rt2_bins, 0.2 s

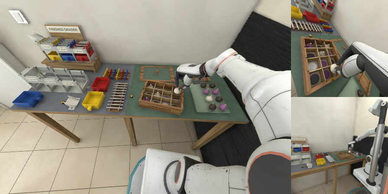R 519 37 141, 8 4 -100, 77 64 9, 0, tips 22 52 176, 23 78 178, 9 64 89, -14 61 80, -31 59 72. Base. Camera 16 169 614, 63 10 -77, 16 -99 0

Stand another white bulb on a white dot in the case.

0 99 157 128 128 128 128 255 128 128 128 128 128 128 128 128 128 128 128 128 128 128 128 128 128 128
